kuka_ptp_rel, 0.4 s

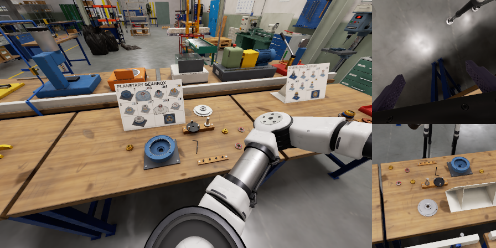R joints 29 97 60 110 72 115 36, 298 -413 288, 0 0 -100, 0 100 0, 110. Torso joints 687. Base. Camera 252 13 605, 72 12 -68, 16 -99 0

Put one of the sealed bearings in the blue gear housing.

PTP_REL {A1 -0.38, A2 -0.31, A3 0.00, A4 -0.05, A5 0.17, A6 -0.01, A7 0.49}
SET_base({forward 10.1, left -1.5, turn_left 0.00})
